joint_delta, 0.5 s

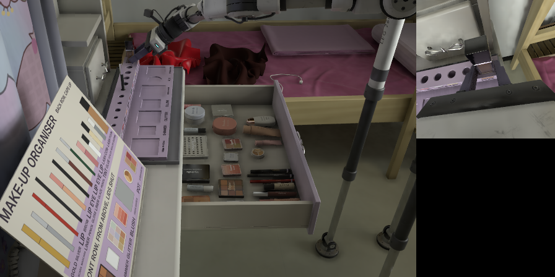R joints 15 86 118 64 142 58 79, 857 -462 190, 79 -13 -60, -16 -99 0, 37. Torso joints 664. Base. Camera 884 899 804, -17 -80 -58, -98 20 2

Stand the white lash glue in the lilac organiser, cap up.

R488515497539499520490500
